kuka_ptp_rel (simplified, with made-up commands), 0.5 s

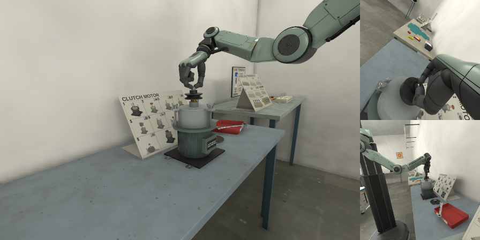R joints -63 44 67 45 -105 -75, 236 623 289, -9 5 -99, -88 46 10, 3, tips 22 39 129, 24 69 131, 8 52 80, -13 49 72. Torso joints 705. Base. Camera -434 366 337, 88 42 -24, 42 -91 -4

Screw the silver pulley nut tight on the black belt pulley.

PTP_REL {A1 -2.45, A2 -13.39, A3 25.03, A4 -15.98, A5 13.91, A6 36.90}
GRIP(0.0)
SET_middle({middle_x 0.0, middle_y 2.3, middle_z -3.3})
SET_ring({ring_x 0.0, ring_y 0.9, ring_z -3.0})
